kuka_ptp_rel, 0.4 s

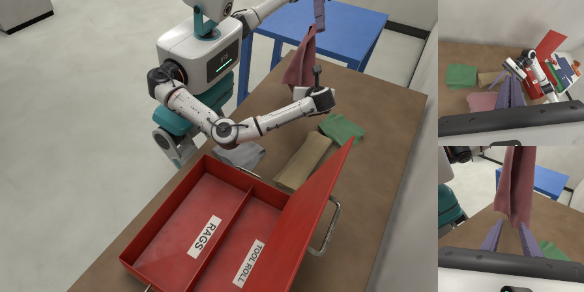R joints 83 10 -60 64 124 -89 -63, 441 106 187, -45 71 -53, 85 53 -1, 42. L joints 128 66 -74 108 122 -74 -125, 423 168 401, 51 -65 -56, -24 -73 64, 2. Torso joints 287. Base. Camera 704 -803 904, -38 53 -76, 81 59 1

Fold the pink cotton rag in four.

R: PTP_REL {A1 -1.71, A2 -1.99, A3 -0.83, A4 3.11, A5 -1.97, A6 3.72, A7 2.26}
R: GRIP(33.7)
L: GRIP(2.5)
